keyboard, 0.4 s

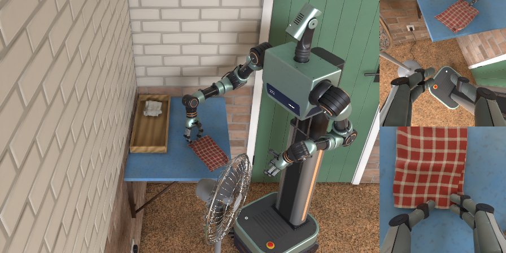R 17 1483 1723, 10 97 -23, -81 -5 -58, 28, tips 0 -23 145, 12 22 146, -12 21 146. L 374 1380 1393, -42 83 38, 40 -20 89, 30, tips 0 24 146, 12 -23 147, -12 -23 147. Base. Camera 2322, 0 63 78, 100 1 0

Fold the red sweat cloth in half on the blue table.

R> d2 r1 w1 x11 thumb 0 7 0 index 0 -7 0 middle 0 -5 0
